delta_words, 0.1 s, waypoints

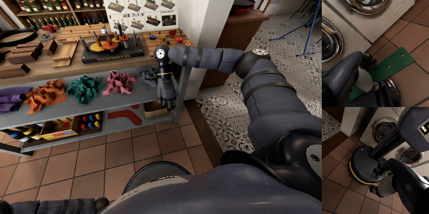R 39 436 324, -2 100 -1, 20 -1 -98, 23, tips 15 28 125, 24 66 125, 6 65 125, -10 40 66, -21 39 60. L -262 837 -188, 1 100 -2, -12 2 99, 45, tips 15 -17 125, 25 -77 125, 7 -77 126, -10 -42 56, -22 -42 51. Base. Camera 1124, 0 82 58, 100 0 0

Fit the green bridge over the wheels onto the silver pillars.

R right 0 cw 1 tipright 1 close 1t500500500i501500500m500500500r500500499l501500499 L up 10 tipaway 0 close 14t505454482i497524494m498525491r500501501l500500500 B500500500
